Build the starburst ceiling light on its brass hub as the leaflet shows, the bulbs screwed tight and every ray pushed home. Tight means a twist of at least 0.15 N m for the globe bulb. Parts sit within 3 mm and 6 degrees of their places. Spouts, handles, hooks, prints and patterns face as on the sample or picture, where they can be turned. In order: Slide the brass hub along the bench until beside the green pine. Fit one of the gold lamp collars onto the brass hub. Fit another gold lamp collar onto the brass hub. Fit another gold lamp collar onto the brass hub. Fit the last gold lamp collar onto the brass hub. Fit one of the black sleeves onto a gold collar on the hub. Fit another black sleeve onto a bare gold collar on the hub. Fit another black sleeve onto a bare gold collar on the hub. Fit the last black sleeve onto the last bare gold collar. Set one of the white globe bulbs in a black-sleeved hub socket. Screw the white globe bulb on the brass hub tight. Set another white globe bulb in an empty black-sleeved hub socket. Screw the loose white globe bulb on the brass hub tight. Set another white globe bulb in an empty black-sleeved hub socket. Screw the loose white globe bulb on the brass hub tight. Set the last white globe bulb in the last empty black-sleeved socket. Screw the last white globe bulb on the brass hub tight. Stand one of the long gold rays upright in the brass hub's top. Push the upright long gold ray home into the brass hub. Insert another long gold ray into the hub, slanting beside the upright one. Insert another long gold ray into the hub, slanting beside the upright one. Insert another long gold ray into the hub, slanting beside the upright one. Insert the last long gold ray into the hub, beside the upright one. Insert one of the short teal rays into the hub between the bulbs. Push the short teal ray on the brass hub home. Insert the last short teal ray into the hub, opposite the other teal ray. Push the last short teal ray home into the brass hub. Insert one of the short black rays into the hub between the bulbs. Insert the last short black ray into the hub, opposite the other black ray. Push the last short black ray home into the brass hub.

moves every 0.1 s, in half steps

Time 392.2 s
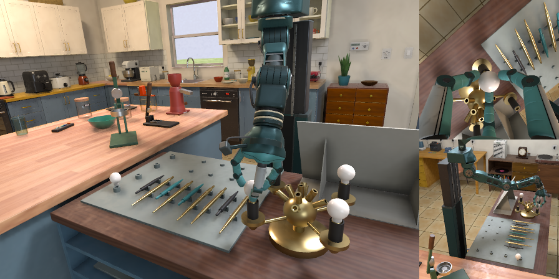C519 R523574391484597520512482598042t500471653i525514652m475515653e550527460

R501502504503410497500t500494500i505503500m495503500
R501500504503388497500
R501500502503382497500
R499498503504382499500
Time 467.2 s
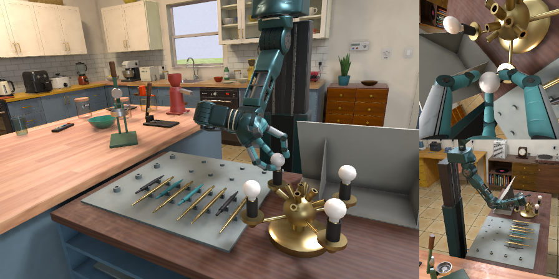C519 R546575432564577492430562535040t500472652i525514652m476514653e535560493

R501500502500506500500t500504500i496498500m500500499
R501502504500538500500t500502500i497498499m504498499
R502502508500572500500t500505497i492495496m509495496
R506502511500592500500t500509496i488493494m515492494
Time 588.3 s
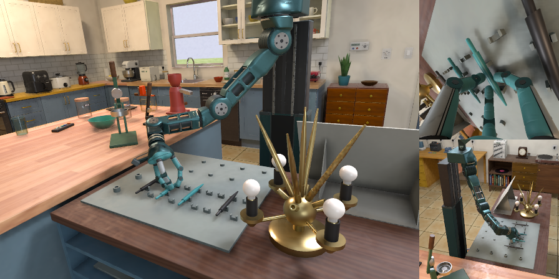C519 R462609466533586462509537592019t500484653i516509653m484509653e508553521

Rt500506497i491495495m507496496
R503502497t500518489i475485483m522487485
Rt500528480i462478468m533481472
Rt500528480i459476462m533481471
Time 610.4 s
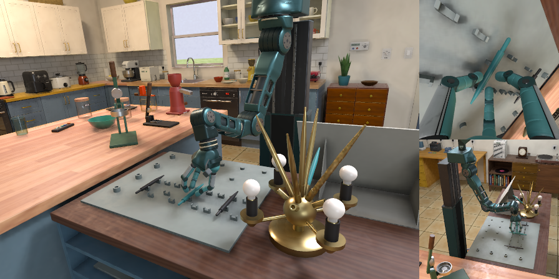C519 R482609455455589505421457545028t500478653i519511652m481511652e538568506

R500508500
hold
hold
Rt500505500i496498500m504497500
hold
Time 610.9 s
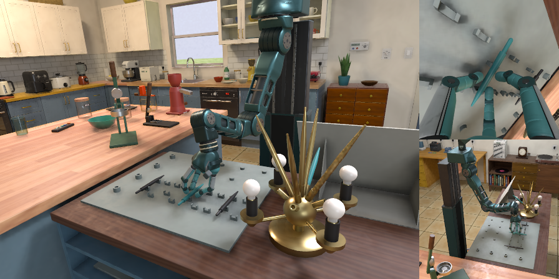C519 R482610455455589504421457545026t500480653i519511652m482511653e538568507

Rt500505500i496497500m505497500
R498500501t500501500i495497500m501500500
Rt500506497i492496496m508495496
R496500501t500520489i478487485m524486484
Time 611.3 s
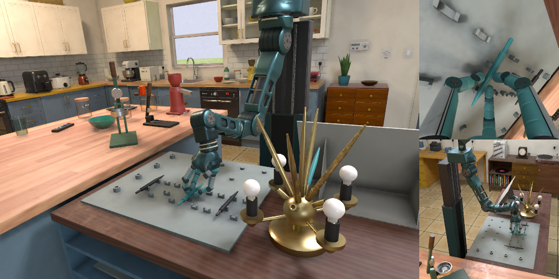C519 R481610455454589505421457545018t500482653i514508653m485509653e538568507

R496500501500498500500t500531480i467481472m535480471
Rt500534476i468481471m534480469
R498500501t500535476
Rt500535477m528484474
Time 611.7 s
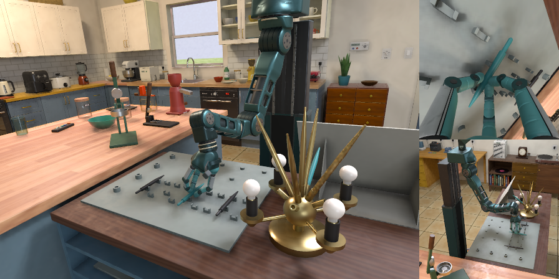C519 R481610456454589504421457544005t500481653i506503647m494503647e538568507

hold
R500498500
R500488500
R500476500
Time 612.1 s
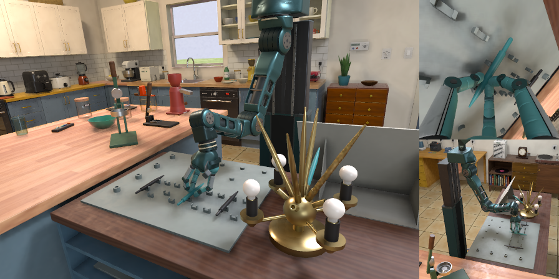C519 R481609456454589504421457544005t500481653i506503647m494503647e537568507

R500470500500502500500
R500470500
R500480500
hold
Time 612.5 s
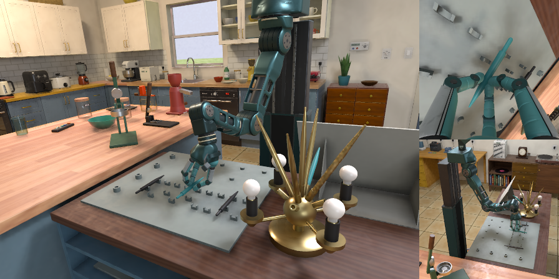C519 R481603456454589504421457545005t500481653i506503647m494503647e536567505

hold
R500500500
R499496498501498502500
R502482493497496505500
R504468486494492508500
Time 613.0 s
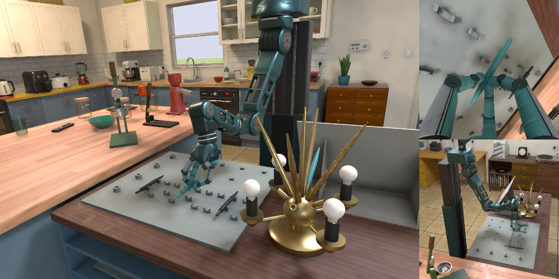C519 R481602455453588503421456544005t500481653i506503647m494503647e537567505

R506472475490482516500
R508482461485472524500
R513486456483466526500
R517484455486464528500
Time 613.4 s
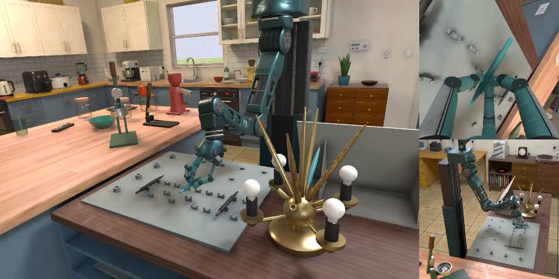C519 R482597447442580486421449534005t500481653i506503647m494503647e541570507

R518478458488460529500
R521472462492458528500t500535476m527484475
R523462467495456525500
R526456470497454524500
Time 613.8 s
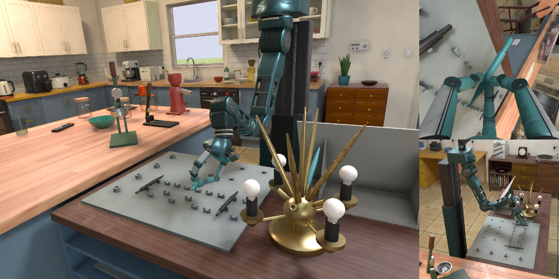C519 R486590438435566462426435514005t500481653i506503647m494503647e546572509

R527452474501454521500
R528454476502454520500
R527456474501454521500
R527460474497456522500m527484475
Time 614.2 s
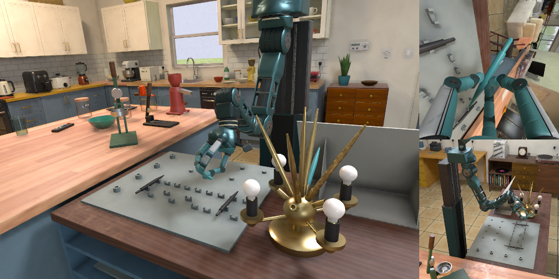C519 R492580432442556441436424490005t500481653i506503647m494503647e547572509

R529464472495456523500m527484475
R527470468494456525500m527483475
R524474465492456526500m527483475
R524476463492458526500m527483475
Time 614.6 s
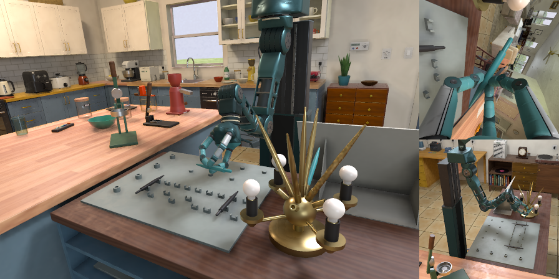C519 R499573425455544422457413476005t500481653i506503647m494503647e547572509

R523478461492458526500i474483474m526483475
R524478458492458528500i474483474m526483475
R524478456495458529500i474483474m526483475
R523478455497458528500i474483474m526483475
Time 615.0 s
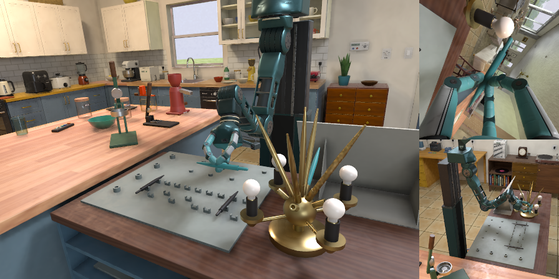C519 R504568416474532409483406472005t500481653i506503647m494503647e547572508

R522478453497458528500i474483475m526483476
R522478453499458528500i474483475m526483476
R525478454501460529500i474483475m526483476
R527478455501460529500i474483475m526483476
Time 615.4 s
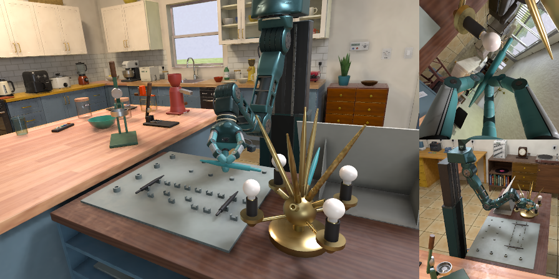C519 R510563406496528404512405472005t500481653i506503647m494503647e544568501

R533480458500460532500i474483475m526483476
R534482457498460532500i474483475m526483476
R535488453499460530500i474483475m526483476
R534494445499458530500i474483475m526483476
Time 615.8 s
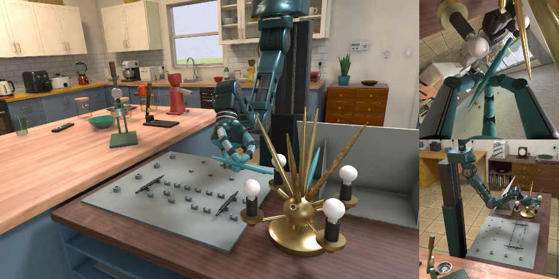C519 R517560396518529406540411480005t500481653i506503647m494503647e542564494

R528504432500456525500i474483475m526483476
R523514423501456523500i474483475m526483476
R519518416502454518500i474483475m526483476
R518520419503454516500i474483475m526483476
